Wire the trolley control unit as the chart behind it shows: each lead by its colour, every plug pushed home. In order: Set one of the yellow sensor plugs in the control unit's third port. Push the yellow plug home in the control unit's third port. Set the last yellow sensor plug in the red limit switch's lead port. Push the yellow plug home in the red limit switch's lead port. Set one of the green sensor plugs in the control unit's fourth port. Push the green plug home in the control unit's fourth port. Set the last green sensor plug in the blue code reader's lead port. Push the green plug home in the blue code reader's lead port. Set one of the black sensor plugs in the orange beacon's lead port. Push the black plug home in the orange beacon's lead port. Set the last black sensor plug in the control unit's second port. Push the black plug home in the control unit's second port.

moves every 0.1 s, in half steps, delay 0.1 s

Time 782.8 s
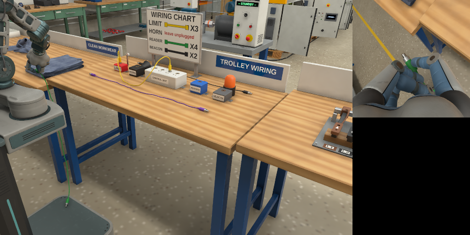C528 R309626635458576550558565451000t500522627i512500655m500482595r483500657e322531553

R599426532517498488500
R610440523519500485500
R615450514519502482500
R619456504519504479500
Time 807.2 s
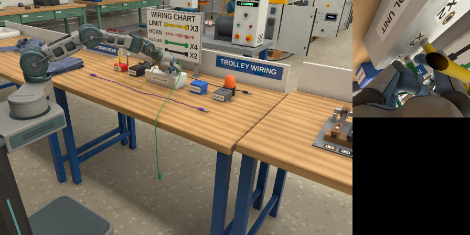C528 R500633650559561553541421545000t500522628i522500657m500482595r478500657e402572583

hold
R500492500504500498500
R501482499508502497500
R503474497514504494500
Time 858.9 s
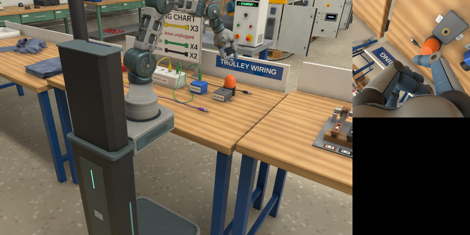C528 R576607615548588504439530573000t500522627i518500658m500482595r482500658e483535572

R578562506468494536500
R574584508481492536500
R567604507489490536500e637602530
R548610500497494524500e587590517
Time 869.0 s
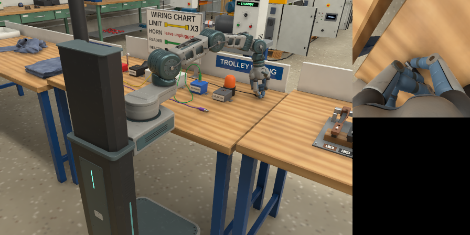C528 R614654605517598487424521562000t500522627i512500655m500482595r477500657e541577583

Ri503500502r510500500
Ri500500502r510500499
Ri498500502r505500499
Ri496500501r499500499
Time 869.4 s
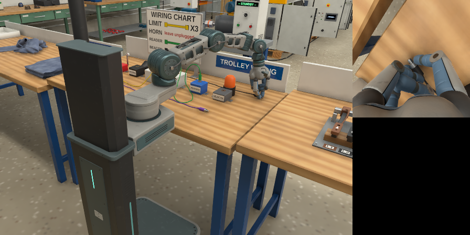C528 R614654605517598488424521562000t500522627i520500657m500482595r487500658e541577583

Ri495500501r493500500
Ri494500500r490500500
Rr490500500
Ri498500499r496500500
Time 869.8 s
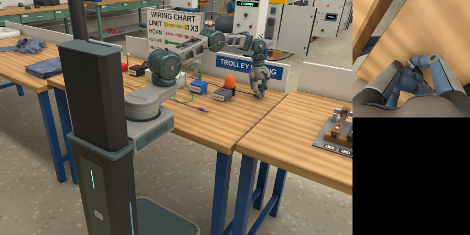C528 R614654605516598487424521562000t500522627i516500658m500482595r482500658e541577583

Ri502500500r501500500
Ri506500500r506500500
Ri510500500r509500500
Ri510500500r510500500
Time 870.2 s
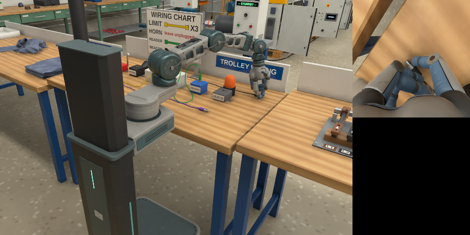C528 R614654605517598487424521562000t500522627i515500657m500482595r480500657e541577583

Ri510500501r508500500
Ri505500501r503500500
hold
Ri490500501r490500500
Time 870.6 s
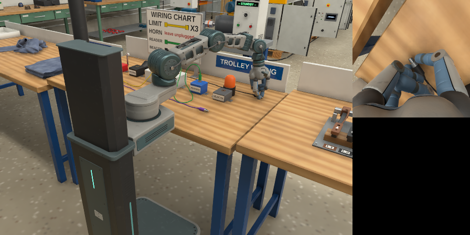C528 R614654605517598487424521562000t500522627i524500657m500482595r489500657e541577583

R496492499
R493472502i490500501r490500500
R478440507494502492500i494500500r497500501e465464517
R459422509486502482500i500500499r501500501
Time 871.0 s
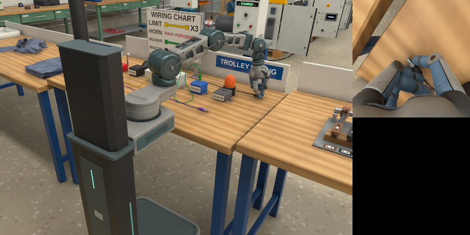C528 R613651605516598487424521562000t500522627i516500658m500482595r480500657e540575583

R464446510488500486500i503500499r503500500
Ri504500500
hold
hold
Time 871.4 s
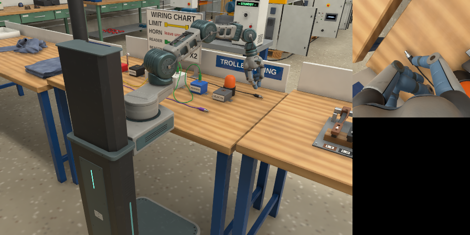C528 R608641606524595481427531561000t500522627i516500657m500482595r481500658e532568587

Ri501500500
hold
hold
R486492506494500492500
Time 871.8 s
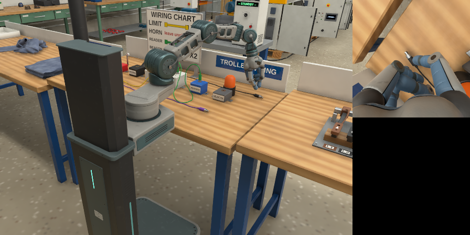C528 R608641606524595481427531561000t500522627i517500658m500482595r482500657e532568587

R471484514487502485500
R456480522481504480500
R456484522480504477500
R471500520484502482500
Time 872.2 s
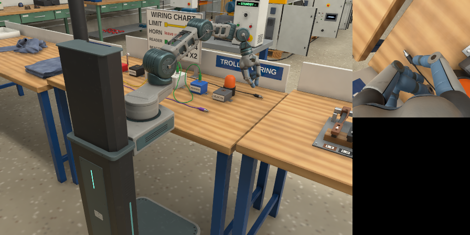C528 R603638608532591473431542559000t500522627i518500658m500482595r482500657e526566592

R489514515
R502516504497502497500
hold
hold
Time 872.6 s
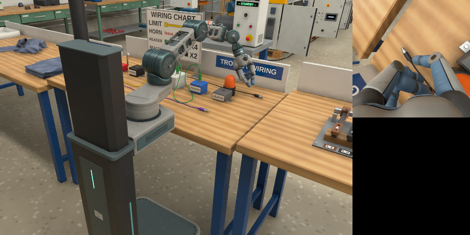C528 R600640611539586466435551557000t500522627i518500658m500482595r482500657e522569597

hold
hold
R500500500
R506502500
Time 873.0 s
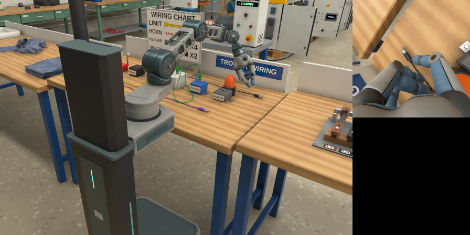C528 R600639611539586466436551557000t500522627i518500658m500482595r482500657e522568597

R518504498499498501500
R532514494499496501500
R541528491500496500500
R536540490500496500500
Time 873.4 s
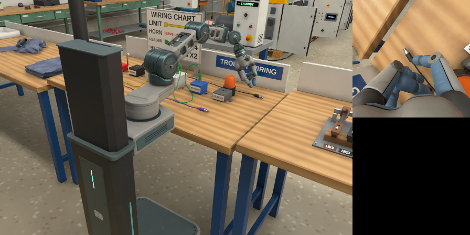C528 R603641611539586466435551555000t500522627i518500658m500482595r482500657e525571597

R524546495500496500500
R514544496
R506538500e501518501
R503528500e497516503
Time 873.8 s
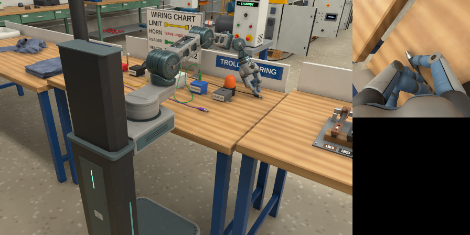C528 R609650609539586467433551554000t500522627i518500658m500482595r482500657e530577595

R500518500
R500510500
hold
hold
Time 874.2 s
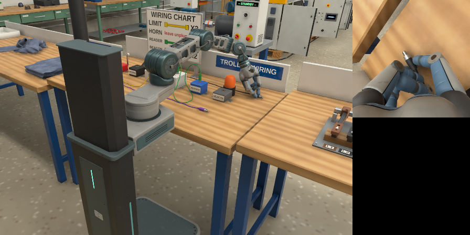C528 R609654609540586467433552554000t500522627i518500657m500482595r482500657e529579596

Ri488500498r512500498
Ri479500489r520500489
Ri481500489
Ri484500489
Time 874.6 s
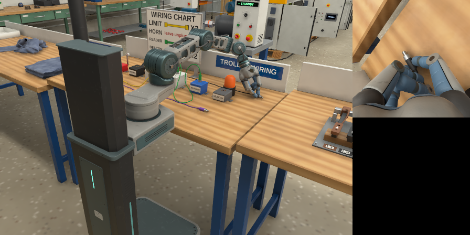C528 R609654609540586467433552554000t500522627i515500657m500482595r485500657e529579596

Rr516501490
Ri485501491r516501491
Rr515501491
hold
Ri485501492r515501492
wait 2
R500496500
R500488500
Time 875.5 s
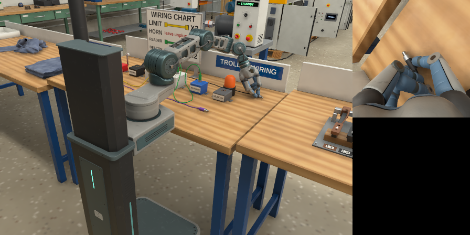C528 R609654609540586467433552554000t500522627i515500656m500482595r485500656e529579596

R500478500
R500474500
R500476500
R500482500
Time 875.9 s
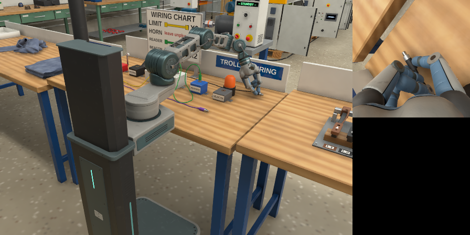C528 R609650609540586467433551554000t500522627i515500656m500482595r485500656e529577596

R500490500
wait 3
Ri480500488r520500488
hold
hold
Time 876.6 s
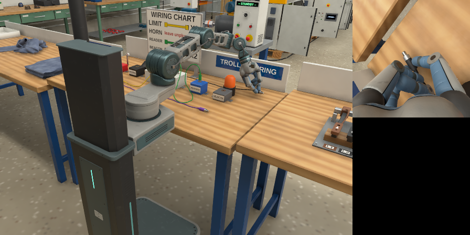C528 R609648609540586467433551554000t500522627i515500656m500482595r485500656e530577595

hold
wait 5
R511484488503502497500
R524468473504504493500
R544446451507506490500
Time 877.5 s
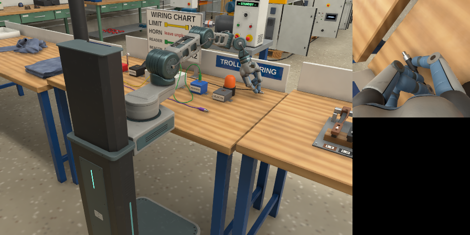C528 R610647608540586467434552554000t500522627i515500656m500482595r486500656e529575595

R558432436509510487500
R570424426512512484500e516462452
R573424423513510482500e516470452
R577424421513510482500
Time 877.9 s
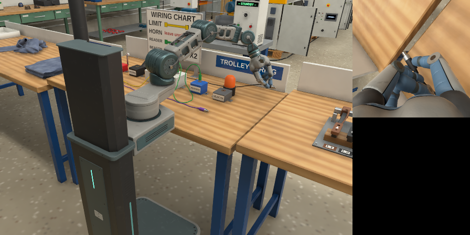C528 R622634596546584470443554562000t500522627i515500656m500482595r486500656e532567587

R578426420513510482500
R579428418515512484500
R578428420518512484500
R578428420520510483500
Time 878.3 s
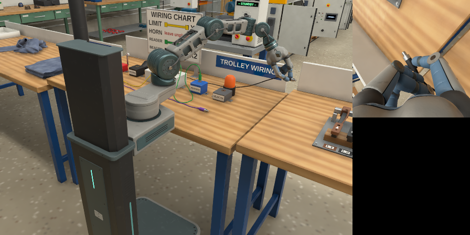C528 R638618579554580474455553572000t500522627i515500656m500482595r486500656e538562575

R576430415522510482500e535494437
R576430415526512480500e532500435
R574434418530512481500
R564440423533512481500
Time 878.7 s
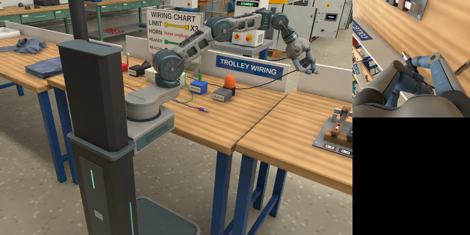C528 R655603561562576482468545583000t500522627i515500656m500482595r486500656e546561562

R549454434537512483500
R516472458543514482500
R484488482549516485500
R444502511553514489500
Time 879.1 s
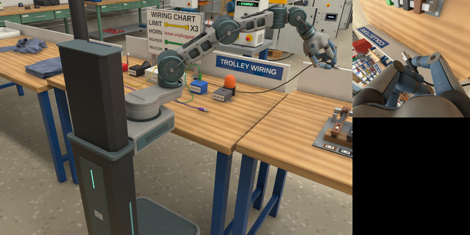C528 R665593547570571495482525595000t500522627i515500656m500482595r486500656e549559548

R415514531552514493500
R395520548551512497500
R385522558551512500500
R384524560547512505500e396466514
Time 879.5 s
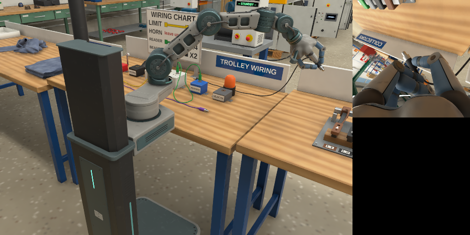C528 R650594553575565513493489599000t500522627i515500656m500482595r486500656e529550547

R384526562544510508500
R386526564541508508500
R387528562539508511500
R387530562537506512500
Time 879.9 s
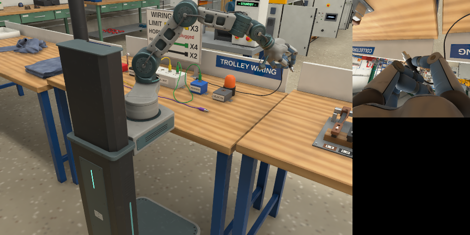C528 R625599567574560528501456590000t500522627i515500656m500482595r486500656e508542549

R387530565536506514500
R389532564535506515500
R389534564533506514500
R391536564532504515500
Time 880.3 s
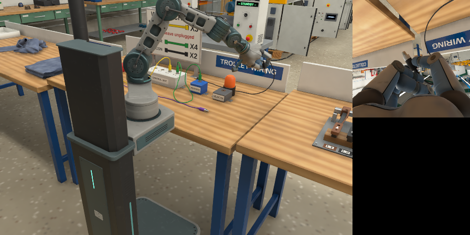C528 R600605581571558541511434574000t500522627i515500656m500482595r486500656e491537551

R393540562532504518500
R397550560532504518500e460502499
R404560553528504517500
R420570544522502514500
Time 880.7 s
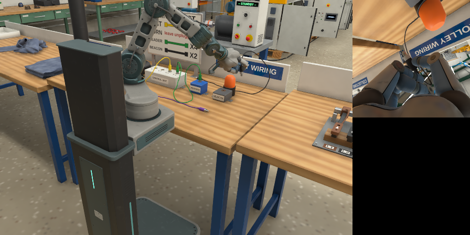C528 R577614594566554552522420556000t500522627i515500656m500482595r486500656e480535551

R441576533518500513500
R461566522512498508500
R476544511507500504500
R488522505
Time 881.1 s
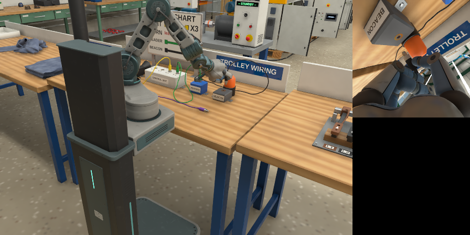C528 R563629602562553558530416544000t500522627i515500656m500482595r486500656e483539552

hold
hold
hold
hold
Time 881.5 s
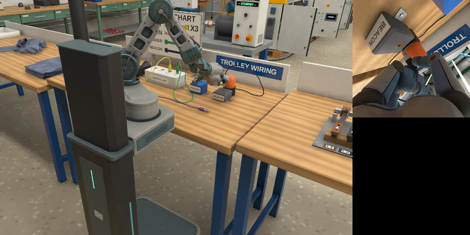C528 R562632603562552559531415543000t500522627i515500656m500482595r486500656e485540552

hold
hold
hold
hold
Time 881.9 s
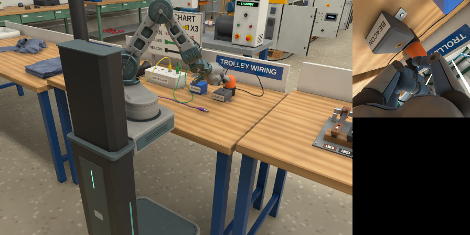C528 R562632603562552559531415543000t500522627i515500656m500482595r486500656e485540552

hold
hold
hold
R500510500501504499500
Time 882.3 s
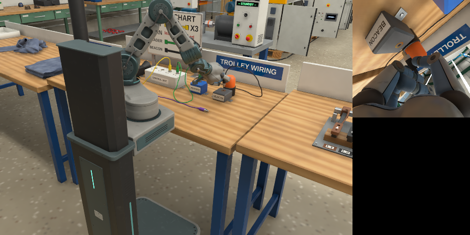C528 R562632603562552559531415543000t500522627i515500656m500482595r486500656e485540552

R499518501503506497500
R497520503504506496500
R499518501501506496500
R499516499
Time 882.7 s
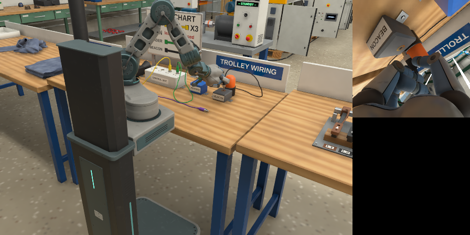C528 R562634603565550558530414541000t500522627i515500656m500482595r486500656e487542552

R500512500
R500510500
R500506500
R500504500
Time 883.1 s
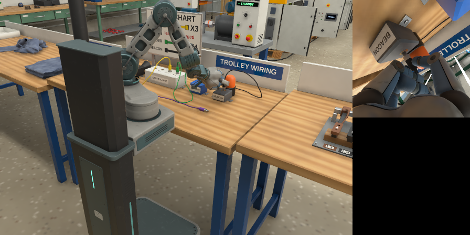C528 R562637603566550557530414540000t500522627i515500656m500482595r486500656e489544553

hold
hold
R500506500
R500508500
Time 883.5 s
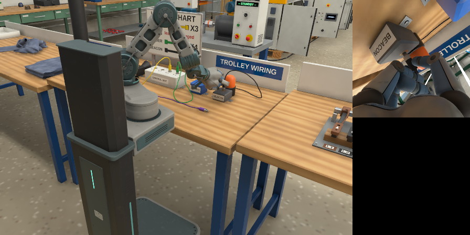C528 R562637603566549557530414540000t500522627i515500656m500482595r486500656e489544553

R500510500
R500512500
R500512500
R501510501
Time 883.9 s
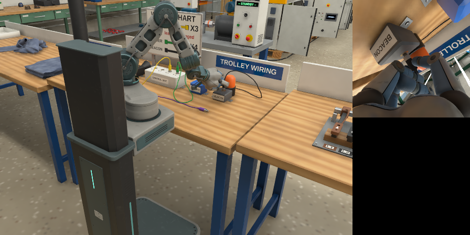C528 R562638603566549557530413540000t500522627i515500656m500482595r486500656e490545553

R500510500
hold
hold
hold
Ri509500499r491500499
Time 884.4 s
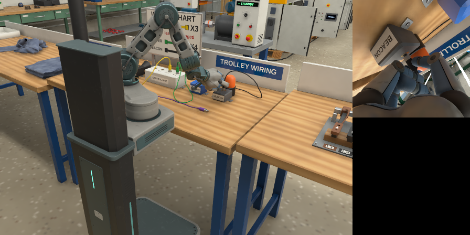C528 R562639603566549557530413540000t500522627i514500656m500482595r486500656e490545553

hold
Ri509500499r491500499
Ri508500501r491500501
R500500500i502500502r498500502
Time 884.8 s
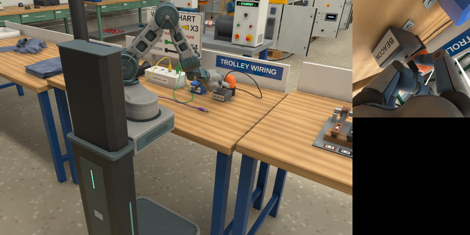C528 R562640603566550556530414540000t500522627i523500655m500482595r478500654e491546553

Ri499500503
Rr503500502
hold
hold
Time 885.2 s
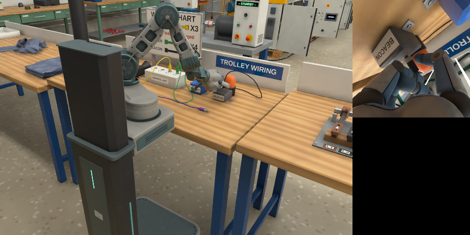C528 R562640603566550556530414540000t500522627i523500657m500482595r477500657e491546553

hold
R500492500503502503500
R501484501504504504500
R501476501507506507500
R503470503510506509500
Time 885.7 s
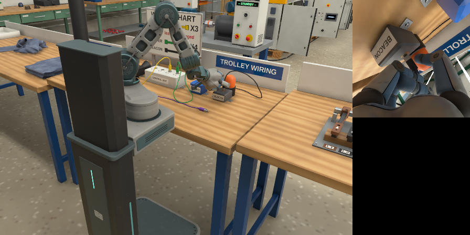C528 R562638603566550556532413538000t500522627i523500658m500482595r478500657e490545553

R503474503507506507500
R501484501504504504500
R499492501
hold
